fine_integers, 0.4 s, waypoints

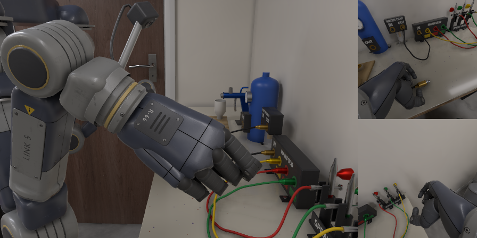R 482 -351 1021, 52 48 -71, 68 -73 0, 16, tips 17 25 106, 17 69 107, 6 43 74, -10 40 66, -21 40 59. L 399 174 814, 0 -47 -88, -100 0 0, 17, tips 17 -25 106, 17 -69 108, 7 -43 75, -10 -40 66, -21 -39 60. Base. Camera 434 -664 1179, -3 96 -29, 100 4 0
48246,-35116,102077,-24805,-9780,-10278,1642,1727,2474,10603,1707,6903,10745,621,4329,7409,-1029,4006,6639,-2114,3956,5905,39859,17401,81408,19484,-19483,4835,1680,1686,-2461,10648,1716,-6946,10758,664,-4337,7451,-1019,-3987,6607,-2118,-3883,5975,0,0,0

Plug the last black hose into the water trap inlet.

48257,-35101,102080,-24814,-9787,-10268,1682,1709,2474,10585,1713,6920,10740,616,4373,7356,-1040,4043,6564,-2152,3958,5863,39832,16510,79530,19628,-19715,4489,1682,1681,-2460,10648,1719,-6939,10759,666,-4338,7462,-1030,-4069,6665,-2086,-3877,5984,-3,-1,0
